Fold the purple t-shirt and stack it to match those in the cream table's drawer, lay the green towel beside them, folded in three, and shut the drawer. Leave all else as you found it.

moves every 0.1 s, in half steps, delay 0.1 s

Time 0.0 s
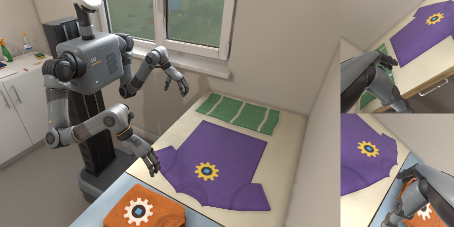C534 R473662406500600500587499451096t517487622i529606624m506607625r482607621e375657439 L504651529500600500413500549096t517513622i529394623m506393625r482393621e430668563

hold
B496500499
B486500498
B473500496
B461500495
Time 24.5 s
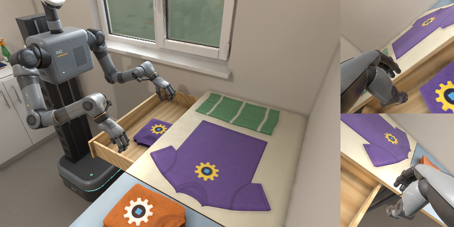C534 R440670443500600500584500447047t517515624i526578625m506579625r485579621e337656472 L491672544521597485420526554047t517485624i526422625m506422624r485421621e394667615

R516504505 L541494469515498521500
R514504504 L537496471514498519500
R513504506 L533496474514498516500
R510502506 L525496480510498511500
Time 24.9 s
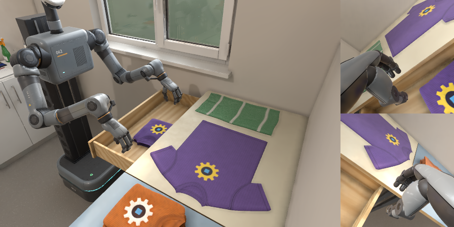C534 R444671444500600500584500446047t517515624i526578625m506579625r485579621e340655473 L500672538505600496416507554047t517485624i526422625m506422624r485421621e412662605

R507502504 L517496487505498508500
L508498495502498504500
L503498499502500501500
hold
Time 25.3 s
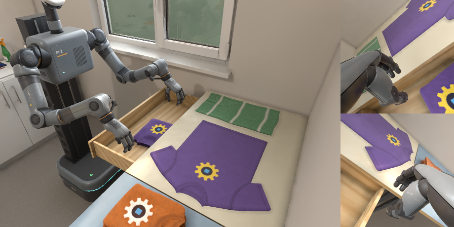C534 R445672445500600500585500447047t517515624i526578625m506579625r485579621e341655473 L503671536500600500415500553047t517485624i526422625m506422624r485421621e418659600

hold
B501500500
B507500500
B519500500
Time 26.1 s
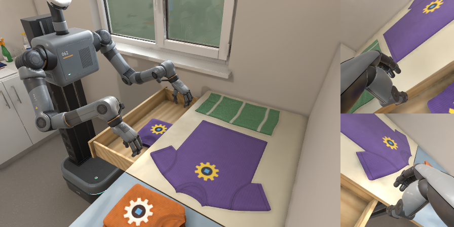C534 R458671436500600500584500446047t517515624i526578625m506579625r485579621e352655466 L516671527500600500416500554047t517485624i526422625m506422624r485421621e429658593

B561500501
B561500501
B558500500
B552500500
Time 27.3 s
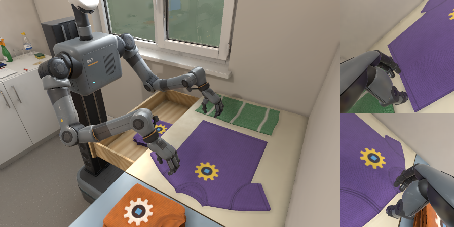C534 R495671413500600500585500447047t517515624i526578625m506579625r485579621e391655441 L553671504500600500416500554047t517485624i526422625m506422624r485421621e469658567

hold
hold
R505506496 L505506496
R513516491 L513516491
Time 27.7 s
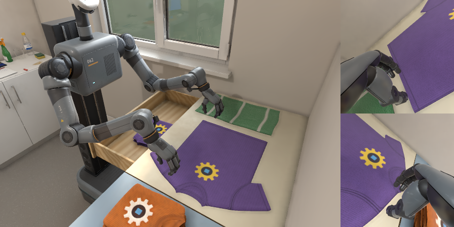C534 R495672413500600500585500447047t517515624i526578625m506579625r485579621e391655441 L553671503500600500416500554047t517485624i526422625m506422624r485421621e469658567

R520524487 L522524488
R524528484 L526530486
R522532483 L523534486
R519532486 L519534488
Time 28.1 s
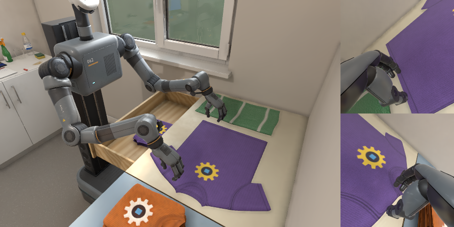C534 R500677410499600500585501447047t517515624i526578625m506579625r485579621e394654441 L558677501500600500416500554047t517485624i526422625m506422624r485421621e471657566

R513532491 L513532491
R508530495 L508528495
R503524499 L504524498
R500516500 L500518500
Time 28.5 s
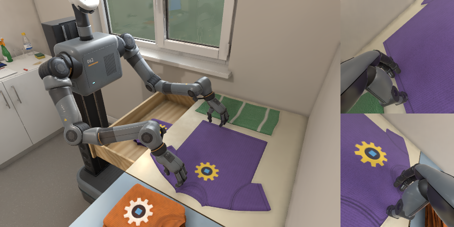C534 R502684408500600500585501447047t517515624i526578625m506579625r485579621e396654441 L560684499500600500416500554047t517485624i526422625m506422624r485421621e471657564

R500508500
hold
L500500500
hold
R498502499 L500502500
R498508499 L500508500
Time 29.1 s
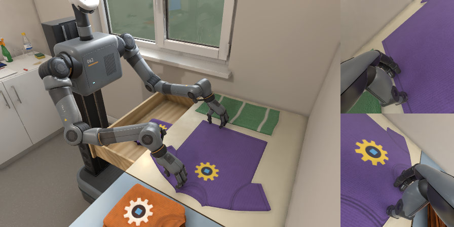C534 R503686408500600500585500447047t517515624i526578625m506579625r485579621e396654442 L560686499500600500416500554047t517485624i526422625m506422624r485421621e471657564

R498514499 L500514500
R500512500 L500514500
R500510500 L500508500
R500510500500500500500 L500508500
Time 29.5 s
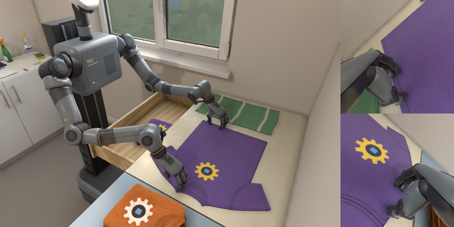C534 R503687408500600500585500447047t517515624i526578625m506578624r485579621e395655442 L560688499500600500416500554047t517485624i526422625m506422624r485421621e470657564

L500510500
R500508500t499501500 L500510500
hold
Lm500499501
Rt500501499
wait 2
Rt500505500i500495500m500495500r500495500 Lt500495500i500505500m500505500r500505500
hold
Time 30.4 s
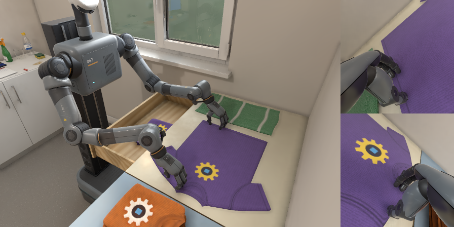C534 R502687408501600499585499447046t517516623i526578625m506578624r485579621e395655442 L560688499501600500416501554047t517485624i526422625m506422625r485421621e470657565

R500510500r500495500 Lt500495500i500505500m500505500
Rt500503500i500495500m500495500r500495500 Lt500496500i499506500m500505500r500505500
Rt500503500i499495500m500495500r500495500 Lt500496500m500505500
Ri499495500m500495500r500495500 Lt500496500i499506500m500505500r500505500
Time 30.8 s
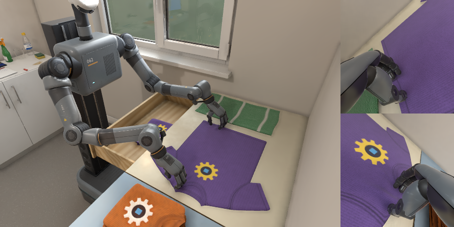C534 R503687408501600499585499447038t517520623i526574625m506574624r485573621e395655442 L560688499501600499416501554037t517481624i526426625m506427624r485427621e470657565

Rt500503500i499495500m500495500r500494500 Lt500496500i499506500m500505500r500504500
Rt500504500i499495500m500495500r500494500 Lt500495500i499506500m500505500r500504500
Ri499495500m500495500r500494500 Lt500495500i499506500m500505500r500504500
R500508500t500504500i499494500m500495500r501494500 Lt500495500i499506500m500505500r500504500
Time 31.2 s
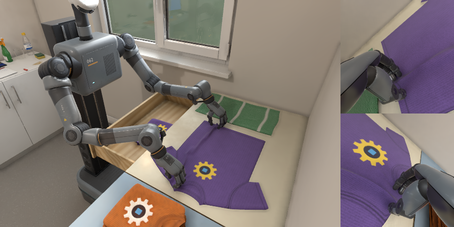C534 R503687408501600499585499447029t517522623i525568625m506568624r486566621e395655442 L560688499501600499416501554027t517477624i525433625m506433624r486432621e470657564

Rt500504500i499494500m500495500r501494500 Lt500495500i499507500m500505500r500504500
Rt500504500i499494500m500495500r501494500 Lt500495500i499507500m500505500r500504500
R498510499t500504500i499494500m500495500r501494500 Lt500495499i499507499m500505500r500504500
Rt500504500i499494500m500495500r501494500 Lt500494500i499507499m500505500r500504500
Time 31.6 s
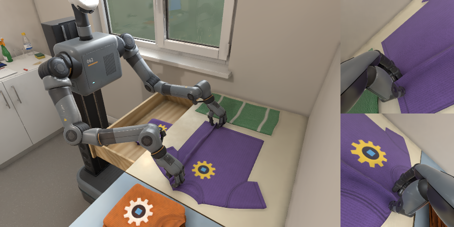C534 R503687408501600499585499447019t517526623i525562625m506562625r486559621e395655442 L560688499501600499416501554015t517471624i525440625m506439624r486437621e470657564

Rt500505500i499494500m500495500r501494500 Lt500495500i499507499m500505500r500504500
Rt500505500i499494500m500495500r501494499 Lt500496500m500504500r500504500
Rt500505500i499493500m500495500r500494499 Lt500494500i500505500m500504500r500505500
R500510500t500505500i499493499m500495500 Lt500494500i500505500m500505501r500505500
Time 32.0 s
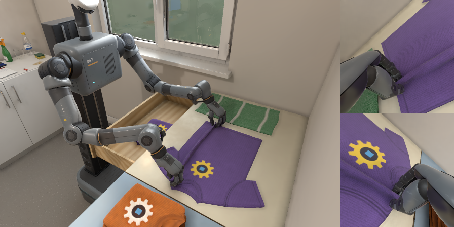C534 R503687408501600499585499447008t517531624i524555625m506556625r487551621e395655442 L560688499501600500416501554004t517467624i524447625m506445624r486442621e470657564

Rt500506500i499494499m500495500r500498500 Lt500493499i500505499m500505500r500505500
Rt500506500m500494500 Lt500498499m500506500r500505500
Rt500509498i499494498m500497499 Lt501486496i499507498m500504498r501506500
Rt502524491i499485494m500493496 Lt503470489i499514494m500507496
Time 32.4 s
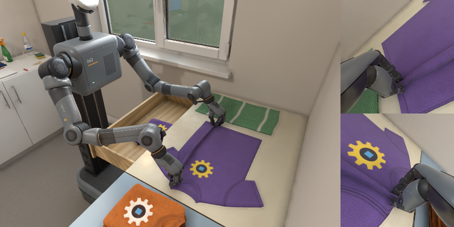C534 R503687408501600499585499447001t517533624i524551625m506551625r487548621e395655442 L560688499501600500416501554002t516467625i524450625m506449625r487448621e470657564

R498510499t505538481i498477488m500489493 Lt506457480i498521489m500510493
Rt506541478i498475487m500487493 Lt507456477i498525487m500512493
Ri498475487 Li498525487
hold
L502510501
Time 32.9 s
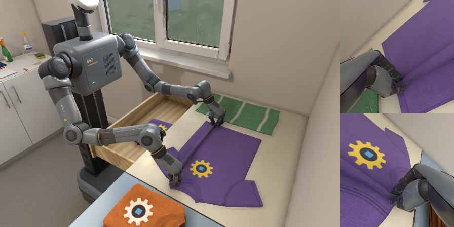C534 R502687408501600500585499447000t517535624i524550625m506551625r487547621e395655442 L560688499500600500416501554000t516465624i524449625m506449625r487452621e470657564

hold
hold
hold
hold
R501510498
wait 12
R501496498 L503498499
R502482497 L503484499
R506464494500502500500 L507466497
R506452494 L508450495500498500500
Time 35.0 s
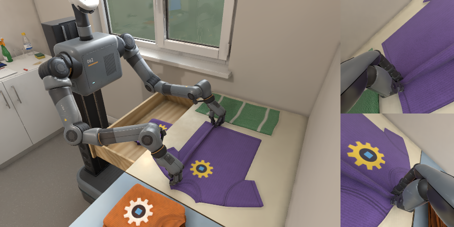C534 R503685407500600500585500447000t517535624i524550625m506550625r487547621e396654442 L561687499500600500416500554000t516465624i524449625m506448625r487452621e471657564

R509446494 L510444495
R512448493502500501500 L513448494
R515450491 L515450491
R516450489 L516450489
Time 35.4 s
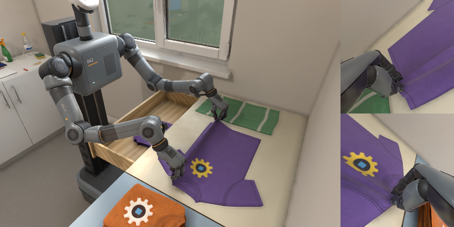C534 R505675406500600500584500446000t517535624i524550625m506550625r487547621e399651439 L563676498500600500415500553000t516465624i524449625m506448625r487452621e475654562

R516448489 L516450489
R516450489 L515450491
R516450489 L515450491
R516452489 L516450489
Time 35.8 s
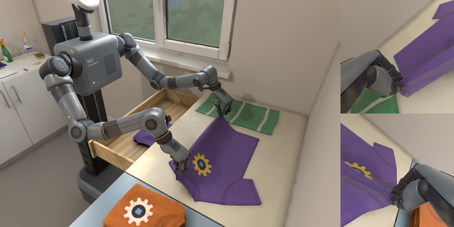C534 R508664404500600500584501446000t517535624i524550625m506550625r487547621e405646437 L566665495500600500415500553000t516465624i524449625m506448625r487452621e480649559

R516450489 L518450490
R516450489 L518450490
R516450489 L516450489
R516452489 L515452491
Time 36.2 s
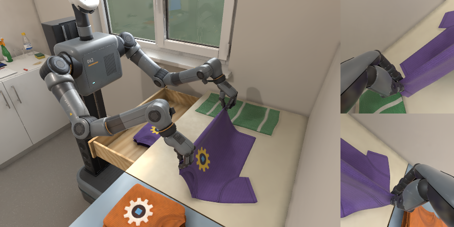C534 R512653401499600500584501446000t517535624i524550625m506550625r487547621e411640435 L570654493500600500415500553000t516465624i524449625m506448625r487452621e486643555

R515456491 L514456492
R513460491 L513460491
R509470494 L510470495
R505480496 L507480497
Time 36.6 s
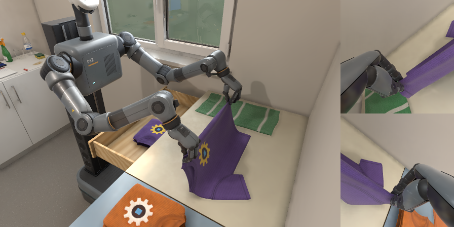C534 R515643399499600500584501446000t517535624i524550625m506550625r487547621e416634433 L573644491500600500415500553000t516465624i524449625m506448625r487452621e490637551

L504490498
R500496500
hold
hold
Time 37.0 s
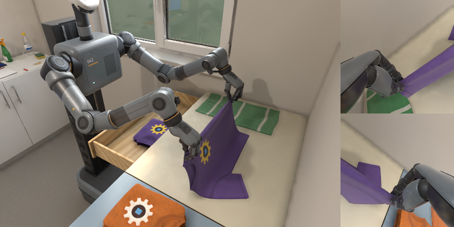C534 R516641399499600500584501446000t517535624i524550625m506550625r487547621e417632433 L574642490500600500415500553000t516465624i524449625m506448625r487452621e491634551

hold
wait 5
R492504505499500497500 L491502506
R485510509 L484508511499500497500
R477514514498498496500 L476514516
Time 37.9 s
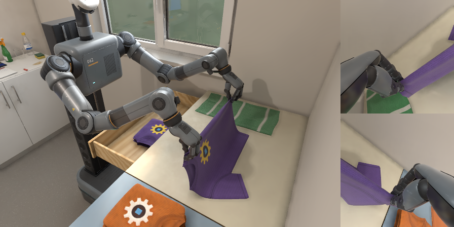C534 R516641399500600500584500446000t517535624i524550625m506550625r487547621e417633433 L574642491500600500415500553000t516465624i524449625m506448625r487452621e491635551

R472516518498498496500 L470516517498502496500
R471520519498500496500 L469518518498502496500
R471522519498500496500 L469522518498502496500
R471522519498500496500 L471522519498500496500
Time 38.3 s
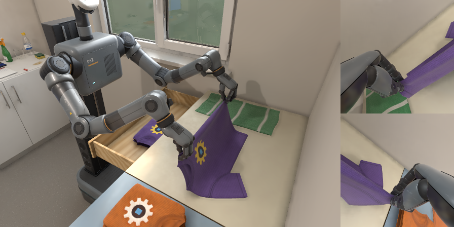C534 R510645403503600498584496446000t517535624i524550625m506550625r487547621e410640434 L568645494503600498416503553000t516465624i524449625m506448625r487452621e486643556

R471522519498500496500 L471524519498500496500
R472524518496500495500 L472524518498500496500
R472526518496500495500 L472524518496500495500
R473526516496500495500 L473526516496500495500
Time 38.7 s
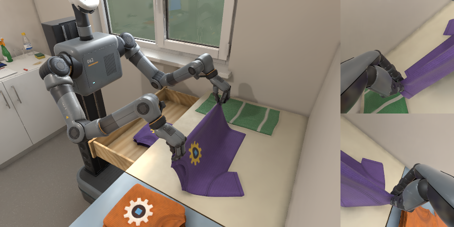C534 R504650407507600496584492447000t517535624i524550625m506551625r487547621e402647436 L562651498506600496416507554000t516465624i524449625m506448625r487452621e479650561

R473526516496500495500 L473528516498500496500
R475528517496500495500e459522509 L475528517498500496500
R475528517498498496500 L475526517496500495500
R473528516498498496500 L473526516496500495500
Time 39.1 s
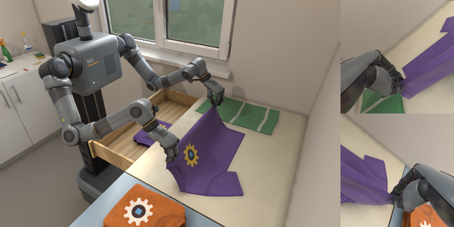C534 R499656410511599493584487447000t517535624i524550625m506551625r487547621e394653439 L556656502510599494416512553000t516465624i524449625m506448625r487452621e472656566

R473528516496500495500 L475526517496500495500
R475528517496500495500 L474528519496500495500
R475528517496500495500 L475528517496500495500
R473526516497500493500 L473528516497500493500
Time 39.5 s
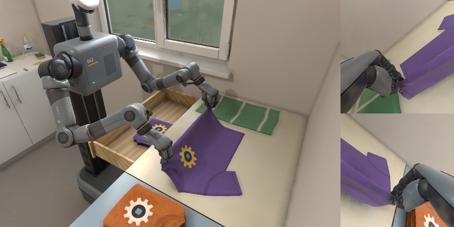C534 R493662414515598491583482448000t517535624i524550625m506551625r487547621e385658442 L551662505514599491417517553000t516465624i524449625m506448625r487452621e463662571

R473528516497500493500 L473528516497500493500
R473528516495500492500 L473528516495500492500
R475528517494500491500t506540479 L475528517494500491500
R475528517494500491500 L475528517494500491500
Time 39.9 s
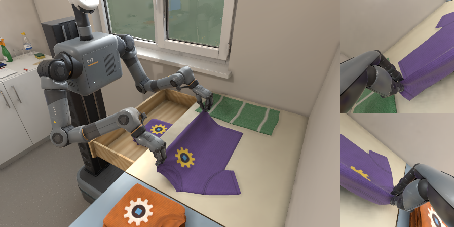C534 R488668417520597488582477448000t517535624i524550625m506551625r487547621e375662447 L545668509520597488418523552000t516464624i524449625m506448625r487452621e453665577

R475528517494500491500 L475528517494500491500
R472528518494500491500 L474530519494500491500
R472528518494500491500 L474528519494500491500e455502540
R473528516495500490500 L475528517494500491500e463496550
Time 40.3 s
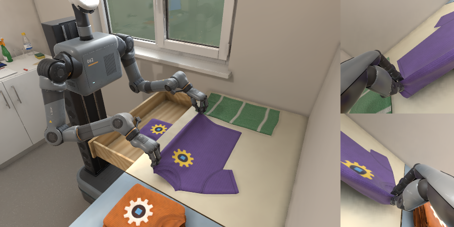C534 R482674421527595483580469450000t517535624i524550625m506551625r487547621e365664454 L540674512526595483420531551000t516464624i524449625m506448625r487452621e441667582

R475528517495500490500 L475528517494500491500e460496541
R475530517495500492500 L475528517495500492500
R473528516496500495500 L473528516495500492500
R474526514496500495500 L476524516497500493500
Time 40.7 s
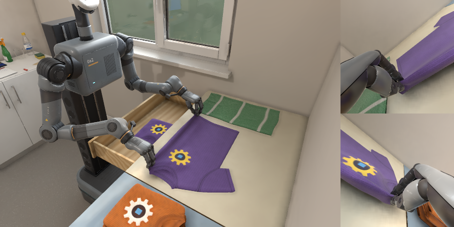C534 R477680424533592479578461451000t517536624i524550625m506551625r487547621e355665461 L534680516532592480422538549000t516464624i524449625m506448625r487452621e432667591

R480522513496500495500 L480522513496500495500
R485518509498500496500 L485516509498500496500
R488512507498500496500 L488512507
L495506504498500499500
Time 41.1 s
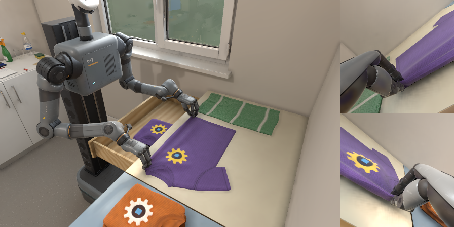C534 R472684427536590477576457452000t517536624i524550625m506551625r487547621e349665467 L530685518536590477424543548000t516464624i524449625m506448625r487452621e424666593

hold
hold
hold
R497498501t505538481i498476488m500488493r500501500 Lt506459479i498524488m500512493r500499500
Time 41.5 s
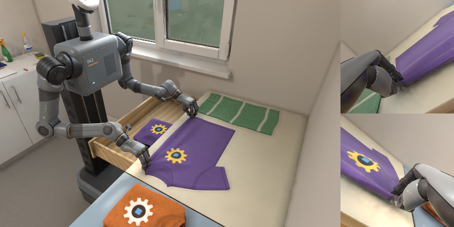C534 R472685427537590477576456452000t517536624i524550625m506551625r487547621e348665468 L529686519537590477424543548000t516464624i524449625m506448625r487452621e422666593

R496496502502500501500t503522491i499493496m500500497r499510502 L498498499t503476489i499510495m500500497r499490501
R496496502t501495499i501515501m500515500r498524502 L497496501t501504498i501487500m500488499r498476502
R498496503t500479500i502526500m500526500r498526501 L496496502t501520500i502475500m500477500r498474501
R496494502t500475501i503527499m500524500r498517499 L495494504t501525500i502474499m500480500r498483499
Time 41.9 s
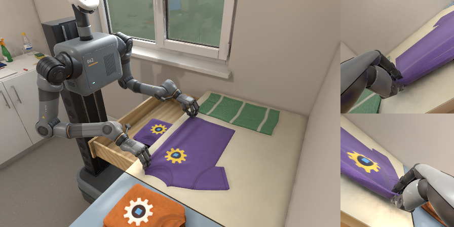C534 R471684428537590477576457452005t517537623i524557625m506559625r486563623e348665468 L529685519537590477424543548005t517463622i524443625m506441624r486437623e422666593

R495492504i502518498r499509498e493496496 L495494504t500520501m500483500r499491498
R492490505t500493499i501506499m500505499r499506499e492496495 L492492505t500508500i501494499m500493500r499494499
R492490505t500499500m500501500 L492488505t500501500
R492486505t500501500 L492484505t500499500
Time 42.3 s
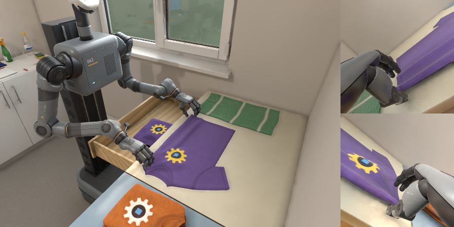C534 R470683428537590477576457452048t517514623i527579624m506579624r485577621e346664468 L528683520537590477424543548048t517486624i526421624m506421625r485423621e421665594

R494480506501500503500 L493482503502500501500
R499474502502500504500 L497474501504500505500
R505464496503500507500 L504464498505500508500
R516456489505500510500 L516456489506502509500
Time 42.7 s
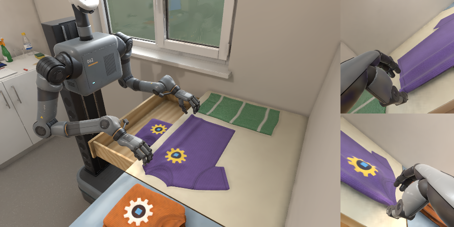C534 R469678429535591478577459451047t517515624i526579624m506579625r485579621e346664466 L527678520535591478423541549047t517485624i526421624m506421625r485421621e422665595

R528456482509500513500 L528456482507502512500
R542464472510500514500 L543464473509500515500
R553474465511500516500 L552476467511500516500
R560480462513500517500 L557480463513500517500
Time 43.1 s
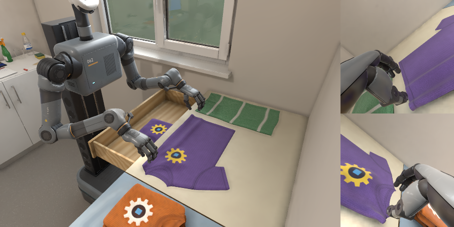C534 R475670425526595484581469449047t517515624i526579624m506579625r485579621e357664457 L533670516526595483420531551047t517485624i526421624m506421625r485421621e437666592

R561484460511500516500 L560482462513500517500
R560488462509500515500 L561488460511500516500
R560492462509500515500 L561494460510500514500
R561500460510502514500 L560500462509500513500
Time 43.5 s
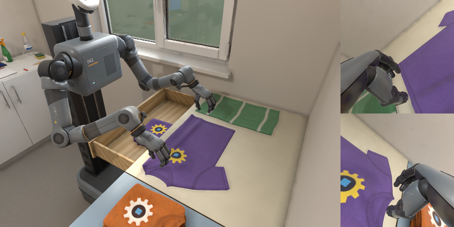C534 R488667417513599492584485448047t517515624i526579624m506579625r485579621e378661446 L546668508513599492417515553047t517485624i526421624m506421625r485421621e458663581

R558508461509500513500 L558506461509500513500
R553510465507500512500 L553510465507500512500
R545510470506500509500 L545510470506500509500
R533506478506500506500 L533506478506500506500
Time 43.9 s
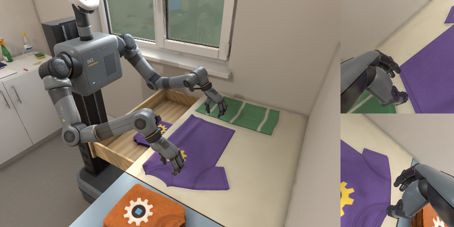C534 R500669409503600498585497447047t517515624i526579624m506579625r485579621e394654441 L558670500503600498416503554047t517485624i526421624m506421625r485421621e473656570

R521504485502500504500 L523504486502500504500
R512502493 L512502493
R503500499500500500500
hold
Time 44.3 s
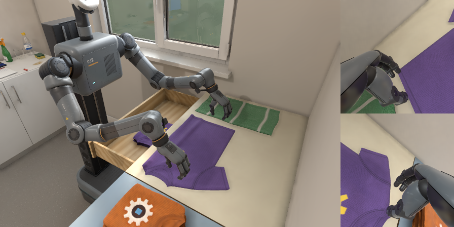C534 R505670406500600500585500447047t517515624i526579624m506579625r485579621e401650439 L563670498500600500416500554047t517485624i526421624m506421625r485421621e478652565

hold
R504510498 L501510498
R509520496 L507520497500498500500
R517530496 L512530493
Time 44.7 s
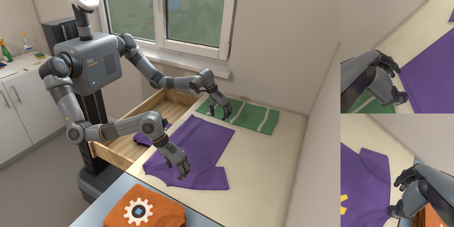C534 R505671406500600501585500447047t517515624i526579624m506579625r485579621e401650439 L563672497500600500416500554047t517485624i526421624m506421625r485421621e478652565

R518536495498502499500 L513536491
R516540494 L512540493
R512540496 L509540496
R508536498 L507536497
